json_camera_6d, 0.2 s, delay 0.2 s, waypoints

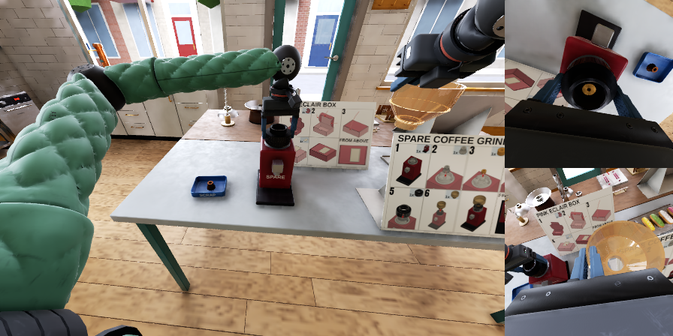R 335 -187 380, 15 1 99, 98 11 -15, 7. L 89 -117 585, 0 80 60, -100 4 -5, 87. Camera 479, 0 -80 -60
{"right": {"position": [0.335, -0.187, 0.380], "rotation": [0.112, -0.994, -0.006, 0.982, 0.111, -0.150], "gripper": 0.007}, "left": {"position": [0.089, -0.117, 0.585], "rotation": [0.060, 0.597, -0.800, -0.998, 0.037, -0.047], "gripper": 0.087}}

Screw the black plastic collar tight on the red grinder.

{"right": {"position": [0.335, -0.187, 0.380], "rotation": [0.110, -0.994, -0.006, 0.982, 0.110, -0.151], "gripper": 0.000}, "left": {"position": [0.089, -0.116, 0.584], "rotation": [-0.587, 0.484, -0.649, -0.809, -0.351, 0.471], "gripper": 0.077}}
